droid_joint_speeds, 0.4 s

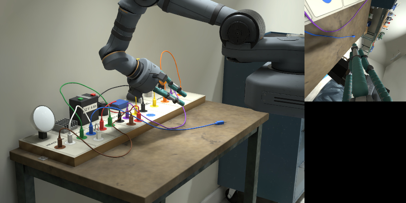R joints -31 27 64 94 -68 84 -9, 449 -94 119, -46 -68 -57, 52 -73 45, 23. Torso joints 876. Base. Camera -176 1340 585, 43 -85 -29, -89 -46 1

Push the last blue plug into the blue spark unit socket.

[0.24, 0.07, 0.59, -0.11, -0.29, -0.09, 0.31, 0.82, 0.000, 0.000, 0.000, 0.000]
